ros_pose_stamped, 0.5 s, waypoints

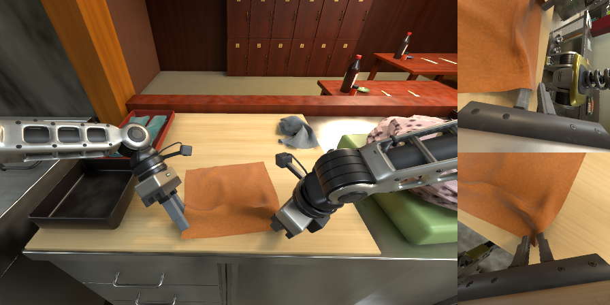R 356 -115 19, 22 21 -95, 68 -73 -1, 18. L 352 97 28, -51 -52 -69, -81 2 58, 16. Base. Head 0 40. Camera 125 0 415, 77 0 -64, 0 -100 0
right_pose: {position: {x: 0.3560, y: -0.1149, z: 0.0191}, orientation: {x: -0.919, y: -0.363, z: -0.142, w: 0.060}}
right_gripper: {position: 0.0180}
left_pose: {position: {x: 0.3519, y: 0.0967, z: 0.0278}, orientation: {x: 0.698, y: -0.597, z: -0.028, w: 0.395}}
left_gripper: {position: 0.0158}
base: {forward: 0.0000, left: 0.0000, turn_left: 0.000}
head: {pan: -0.001, tilt: 0.697}

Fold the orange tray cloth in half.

right_pose: {position: {x: 0.3493, y: -0.1236, z: 0.0425}, orientation: {x: -0.908, y: -0.393, z: -0.132, w: 0.056}}
right_gripper: {position: 0.0240}
left_pose: {position: {x: 0.3433, y: 0.1198, z: 0.0434}, orientation: {x: 0.698, y: -0.616, z: -0.014, w: 0.364}}
left_gripper: {position: 0.0238}
base: {forward: 0.0002, left: 0.0000, turn_left: 0.000}
